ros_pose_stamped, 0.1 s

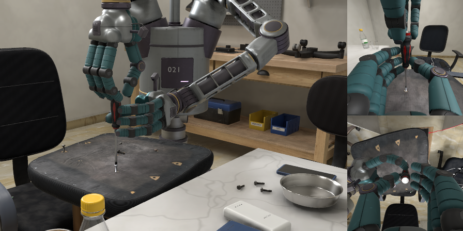R 843 -238 228, 0 1 -100, 68 -74 -1, 37, tips 0 -34 232, 37 31 234, 0 31 234, -37 31 234. L 827 -238 133, 74 -67 -1, -67 -74 0, 18, tips 0 26 232, 37 -26 234, 0 -20 235, -37 -14 234. Camera 2074 -177 461, -97 8 -25, 8 100 1
right_pose: {position: {x: 0.8432, y: -0.2378, z: 0.2281}, orientation: {x: -0.932, y: -0.363, z: 0.001, w: 0.004}}
right_gripper: {position: 0.0366}
right_thumb: {thumb_x: 0.0000, thumb_y: -0.0337, thumb_z: 0.2315}
right_index: {index_x: 0.0368, index_y: 0.0307, index_z: 0.2343}
right_middle: {middle_x: 0.0000, middle_y: 0.0312, middle_z: 0.2345}
right_ring: {ring_x: -0.0368, ring_y: 0.0314, ring_z: 0.2344}
left_pose: {position: {x: 0.8271, y: -0.2383, z: 0.1327}, orientation: {x: 0.663, y: -0.255, z: 0.658, w: 0.251}}
left_gripper: {position: 0.0180}
left_thumb: {thumb_x: 0.0000, thumb_y: 0.0258, thumb_z: 0.2317}
left_index: {index_x: 0.0368, index_y: -0.0258, index_z: 0.2340}
left_middle: {middle_x: 0.0000, middle_y: -0.0204, middle_z: 0.2351}
left_ring: {ring_x: -0.0368, ring_y: -0.0142, ring_z: 0.2345}

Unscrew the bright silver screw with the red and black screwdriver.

right_pose: {position: {x: 0.8472, y: -0.2436, z: 0.2272}, orientation: {x: -0.990, y: -0.140, z: -0.001, w: 0.001}}
right_gripper: {position: 0.0372}
right_thumb: {thumb_x: 0.0000, thumb_y: -0.0345, thumb_z: 0.2316}
right_index: {index_x: 0.0369, index_y: 0.0305, index_z: 0.2341}
right_middle: {middle_x: 0.0000, middle_y: 0.0319, middle_z: 0.2345}
right_ring: {ring_x: -0.0369, ring_y: 0.0317, ring_z: 0.2348}
left_pose: {position: {x: 0.8272, y: -0.2384, z: 0.1327}, orientation: {x: 0.663, y: -0.254, z: 0.658, w: 0.251}}
left_gripper: {position: 0.0030}
left_thumb: {thumb_x: 0.0000, thumb_y: 0.0208, thumb_z: 0.2302}
left_index: {index_x: 0.0369, index_y: -0.0230, index_z: 0.2335}
left_middle: {middle_x: 0.0000, middle_y: -0.0185, middle_z: 0.2340}
left_ring: {ring_x: -0.0369, ring_y: -0.0114, ring_z: 0.2335}
